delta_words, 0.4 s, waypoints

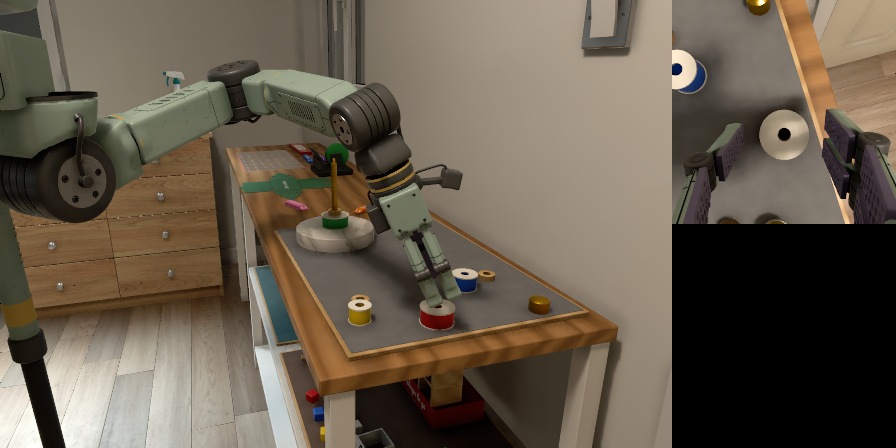R 134 292 639, 41 91 0, 0 0 -100, 66. Base. Camera 369, -1 31 95, 100 2 0

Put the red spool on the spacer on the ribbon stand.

R down 39 tipaway 0 B500500500
